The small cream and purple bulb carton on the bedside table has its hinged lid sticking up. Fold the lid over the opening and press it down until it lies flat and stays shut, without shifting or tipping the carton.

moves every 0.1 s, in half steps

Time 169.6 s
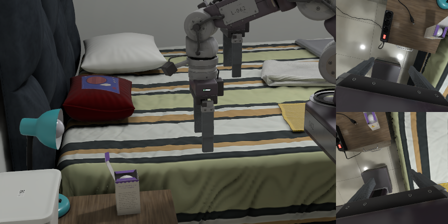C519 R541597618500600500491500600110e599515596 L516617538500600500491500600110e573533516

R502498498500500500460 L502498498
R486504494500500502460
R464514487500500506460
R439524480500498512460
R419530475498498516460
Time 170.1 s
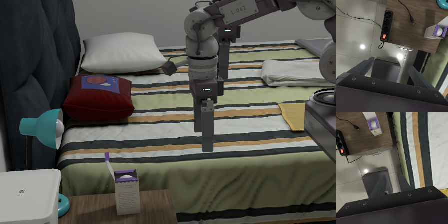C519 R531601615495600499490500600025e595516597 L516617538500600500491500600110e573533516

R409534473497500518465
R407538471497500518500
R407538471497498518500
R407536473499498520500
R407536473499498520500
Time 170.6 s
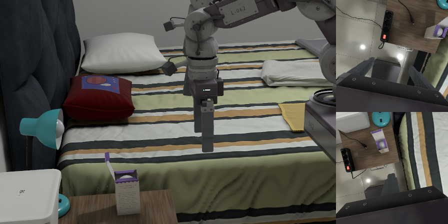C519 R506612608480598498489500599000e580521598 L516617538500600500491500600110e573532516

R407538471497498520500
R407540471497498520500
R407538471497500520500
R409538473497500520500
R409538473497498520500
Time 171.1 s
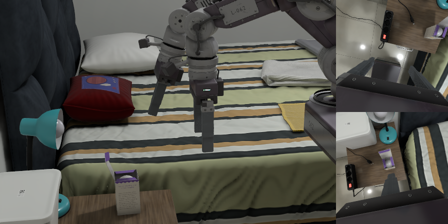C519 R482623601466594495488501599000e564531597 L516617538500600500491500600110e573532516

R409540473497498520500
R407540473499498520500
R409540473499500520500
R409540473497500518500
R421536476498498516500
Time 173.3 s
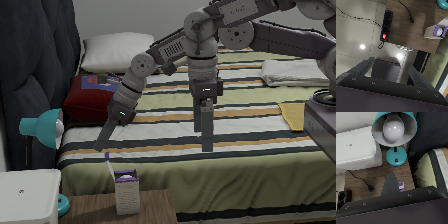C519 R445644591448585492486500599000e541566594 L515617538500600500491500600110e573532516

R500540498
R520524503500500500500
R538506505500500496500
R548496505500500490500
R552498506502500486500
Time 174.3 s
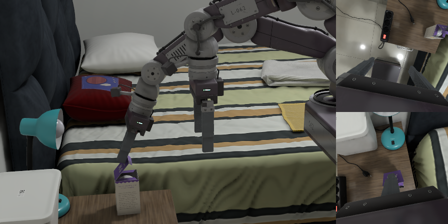C519 R462654594463593494486500599000e543560595 L516617538500600500491500600110e573532516

R524532503502500486500
R516528500502500488500
R512524500502500490500
R508518500
R504514500500500498500
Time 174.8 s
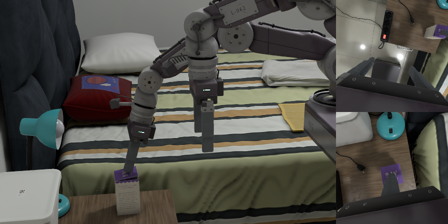C519 R465662594472596496486500599000e541566595 L516617538500600500491500600110e573532516

R502510498
R502510498
hold
hold
hold
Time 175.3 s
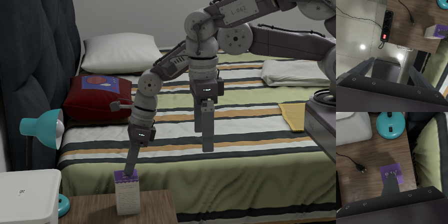C519 R466663594472596496486500599000e540567595 L516617538500600500491500600110e573532516

R502484500
R504462500500500500540
R506440500500500500540
R512426500500500500540
R518424503500500500540
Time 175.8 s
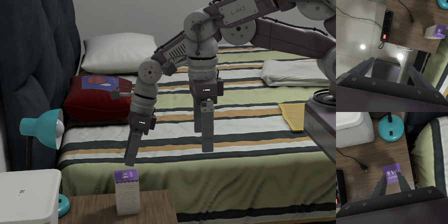C519 R467653595472596496486500599040e543559595 L516617538500600500491500600110e573532516

R524428503500500500540
R524444503500500500540
R520460501500500500530
R512478500
hold
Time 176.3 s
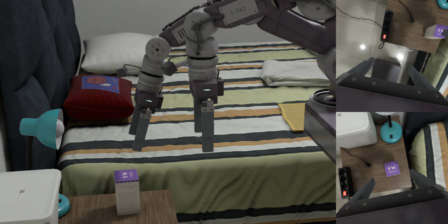C519 R471640595472596496486500599110e549548595 L516617538500600500491500600110e573532516

hold
hold
hold
hold
hold
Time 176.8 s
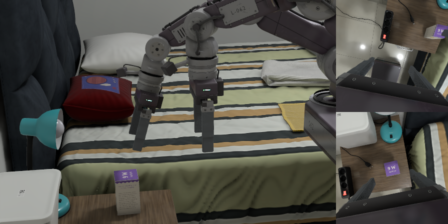C519 R471640595472596496486500599110e549548595 L516617538500600500491500600110e573532516

hold
hold
hold
hold
hold
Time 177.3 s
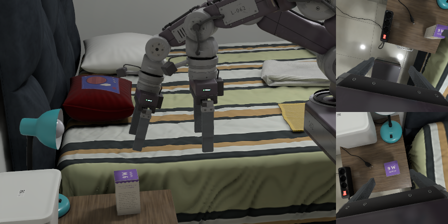C519 R471640595472596496486500599110e549548595 L516617538500600500491500600110e573532516

done
